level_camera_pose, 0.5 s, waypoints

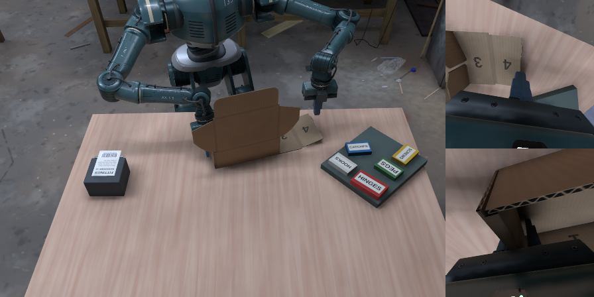R -106 1094 1035, 10 94 -32, 97 -2 25, 24. L 272 1026 1150, 0 100 0, 100 0 7, 0. Base. Camera 1896, -5 72 69, 100 6 0
R473774509510594468597498525024 L568756537500600500600500507000 B500500500

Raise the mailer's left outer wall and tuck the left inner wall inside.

R473776509509594467597499524024 L573772538500600500597500525000
